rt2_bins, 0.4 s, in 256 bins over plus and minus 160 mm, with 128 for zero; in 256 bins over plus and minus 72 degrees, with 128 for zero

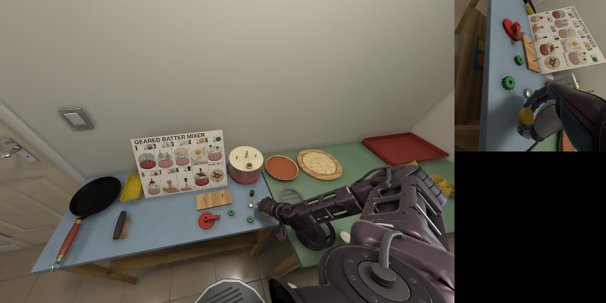R 346 -297 41, 16 -27 -95, 86 51 0, 26, tips 13 19 104, 21 57 105, 6 58 105, -8 33 51, -17 33 46. Base. Head -21 44. Camera 127 -33 703, 67 -25 -70, -36 -93 0

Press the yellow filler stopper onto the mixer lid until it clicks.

0 171 126 183 129 129 143 219 128 128 128 128 128 128 128 128 128 128 129 126 128 128 126 128 128 128 128 128
